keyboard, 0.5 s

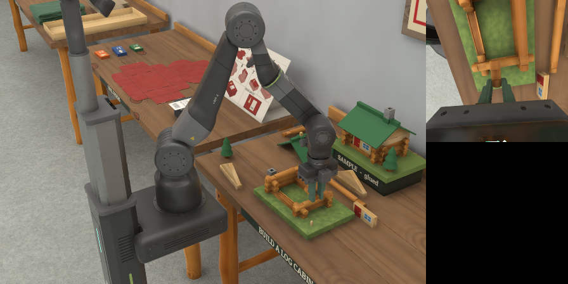R 272 936 1262, 0 100 0, 91 0 42, 19. Base. Camera 1036, -2 50 87, 100 4 0

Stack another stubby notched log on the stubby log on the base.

> a27 f12 s7 q5 x19
